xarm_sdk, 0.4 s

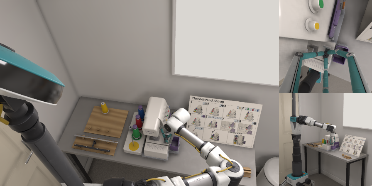R 513 -283 879, 12 27 -96, -44 -85 -29, 16, tips 0 -12 197, 14 6 197, -14 9 199. Base. Camera -278 -298 2281, 63 11 -77, 7 -99 -9
arm.set_servo_cartesian([512.5, -282.9, 879.0, -163.0, 1.1, -26.8])
arm.set_gripper_position(78)
arm.move_thumb(0.0, -11.7, 196.5)
arm.move_index(13.7, 6.2, 197.5)
arm.move_middle(-13.9, 9.2, 198.5)
base.move(0.0, 0.0, 0.0)

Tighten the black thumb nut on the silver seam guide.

arm.set_servo_cartesian([511.7, -282.0, 879.6, -163.0, 1.1, -26.5])
arm.set_gripper_position(11)
arm.move_thumb(0.0, -10.7, 196.5)
arm.move_index(13.1, 5.9, 197.5)
arm.move_middle(-13.5, 9.6, 198.6)
base.move(0.0, 0.2, 0.0)
